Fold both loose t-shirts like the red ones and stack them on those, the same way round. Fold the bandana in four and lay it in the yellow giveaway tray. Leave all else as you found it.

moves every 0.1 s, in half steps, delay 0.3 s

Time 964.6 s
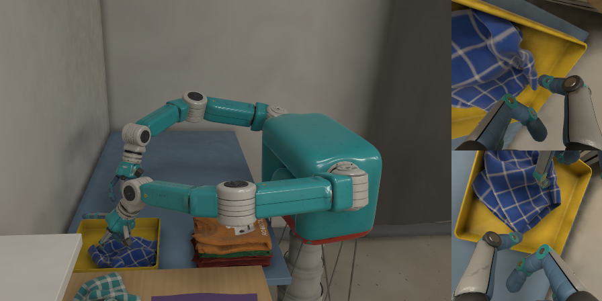C522 R429664531485593465405496529039t500484623i483500579m500536623r402500606e478607609 L426676495452587514466496406046t500529623i483500579m500470624r402500606e515618456

Rr513500510
Rr514500511
Rr515500510
Rr515500509
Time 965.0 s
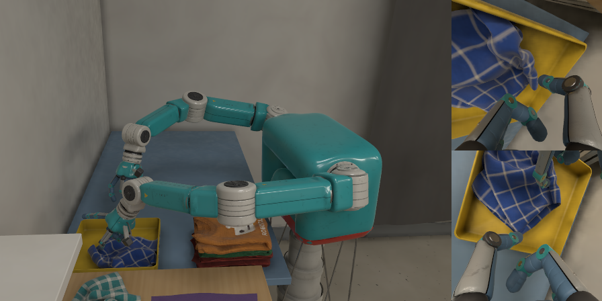C522 R429664531485593465404496529035t500484623i483500579m500532623r405500609e478607609 L426676495452587514466496406046t500529623i483500579m500470624r402500606e515618456

Rr516500508
Rr516500507
Rr517500506
Rr517500505
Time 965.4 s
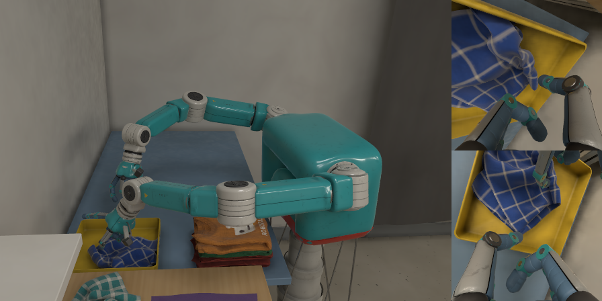C522 R429664531485593465404496529033t500484623i483500579m500530623r421500620e478607609 L426676495452587514466496406046t500529623i483500579m500470624r402500606e515618456

Rr517500503
Rr517500502
Rr517500501
Rr517500500 L500498500
